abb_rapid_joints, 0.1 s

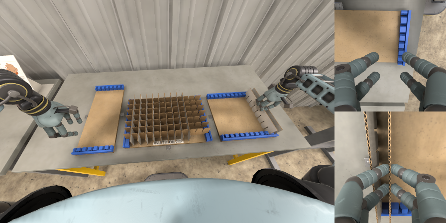R joints 63 74 -74 67 -93 78 81, 455 -561 69, 0 0 -100, -1 100 0, 0, tips 18 -7 130, 19 6 131, -19 6 130, -19 -8 130. L joints 84 95 -82 131 -89 91 -143, 340 355 182, 0 0 -100, -100 -2 0, 34, tips 19 25 131, 19 -25 131, -19 -25 131, -19 25 131. Torso joints 739. Base. Head -4 57. Camera 122 -6 594, 54 -4 -84, -7 -100 0
T_ROB_R: MoveAbsJ [62.6,73.9,-73.7,66.9,-93.0,78.0,81.4], vmax, fine, tool0;
T_ROB_R: g_MoveTo 0.0;
T_ROB_R: Set_thumb [18.5,-7.4,130.2];
T_ROB_R: Set_index [18.6,6.5,130.5];
T_ROB_R: Set_middle [-18.6,6.3,130.3];
T_ROB_R: Set_ring [-18.6,-7.5,130.3];
T_ROB_L: MoveAbsJ [83.6,94.7,-82.4,131.0,-88.9,90.8,-142.8], vmax, fine, tool0;
T_ROB_L: g_MoveTo 34.4;
T_ROB_L: Set_thumb [18.8,25.5,131.0];
T_ROB_L: Set_index [18.6,-25.1,130.8];
T_ROB_L: Set_middle [-18.6,-25.4,130.8];
T_ROB_L: Set_ring [-18.6,25.4,131.1];
Set_torso [739.2];
Set_base [0.0,0.0,0.0];
Set_head [-4.0,57.1];

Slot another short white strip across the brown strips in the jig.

T_ROB_R: MoveAbsJ [63.6,74.6,-73.3,67.9,-93.2,79.3,81.8], vmax, fine, tool0;
T_ROB_R: Set_thumb [18.4,3.2,125.3];
T_ROB_R: Set_index [18.6,-11.3,120.7];
T_ROB_R: Set_middle [-18.6,-11.0,120.6];
T_ROB_R: Set_ring [-18.6,10.4,121.1];
T_ROB_L: Set_index [18.6,-25.3,130.7];
T_ROB_L: Set_middle [-18.6,-25.6,130.7];
T_ROB_L: Set_ring [-18.6,25.5,131.0];
Set_base [-0.1,0.0,0.0];
